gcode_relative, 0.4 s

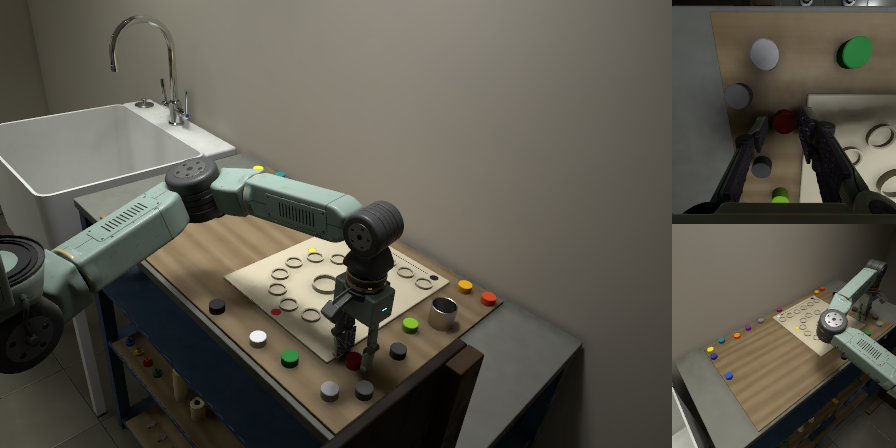R 650 -297 39, -1 0 -100, 0 100 0, 41. Base. Camera 124 -700 678, 64 58 -51, 71 -70 9

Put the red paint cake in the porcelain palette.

G91 G1 X0.8 Y0.2 Z-3.3 A0.0 B0.0 C0.0 S22.3
